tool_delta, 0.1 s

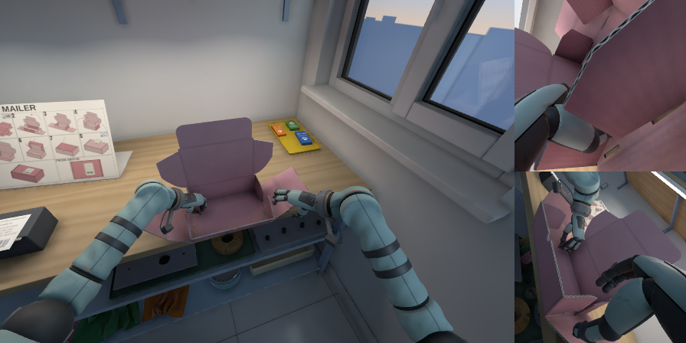R 87 464 386, -28 88 37, -81 -43 39, 53, tips 13 7 104, 17 72 105, 3 72 105. L -193 560 453, -13 95 29, -85 5 -53, 0, tips 15 -37 102, 17 -46 104, 2 -45 103. Base. Head -7 33. Camera 1378, 1 65 76, 100 -1 0

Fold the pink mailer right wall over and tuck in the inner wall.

R498481516489498507504t500498500i500502500m500502500 L502501508500500500501t503474484i499520489m501509496 B500500500
